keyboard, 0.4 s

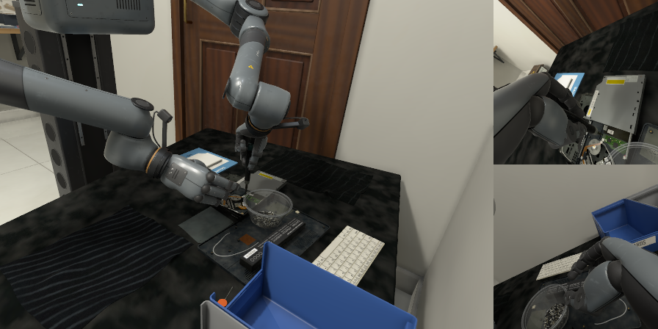R -17 323 555, 72 50 48, 56 -1 -83, 8, tips 16 29 123, 25 64 125, 6 44 75, -13 40 67. L 34 341 715, -7 100 3, 27 5 -96, 8, tips 16 -34 123, 24 -57 124, 6 -59 124, -14 -43 56. Base. Camera 960, 3 44 90, 100 -7 0

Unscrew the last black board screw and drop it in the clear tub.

L> d1 r3 s1 e1 x8
